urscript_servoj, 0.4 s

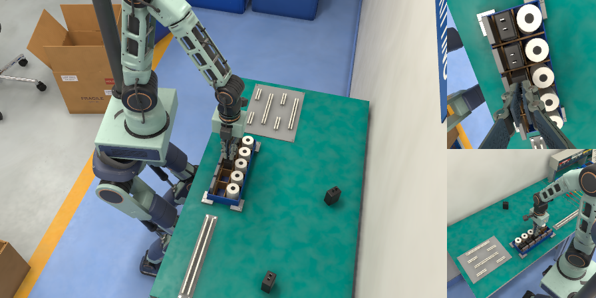R joints -11 4 -25 141 3 35 -98, 309 -68 902, 0 0 -100, 99 -16 0, 5. Torso joints 317. Base. Camera 387 -913 2000, -7 61 -79, 99 11 0
servoj([-0.1908, 0.0782, -0.4438, 2.4598, 0.0602, 0.6145, -1.7123])
rq_move(245)
set_torso([0.317])
set_base([0.000, 0.000, 0.0000])

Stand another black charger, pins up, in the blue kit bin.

servoj([-0.1777, 0.1291, -0.4339, 2.4761, 0.1053, 0.5509, -1.7539])
rq_move(255)
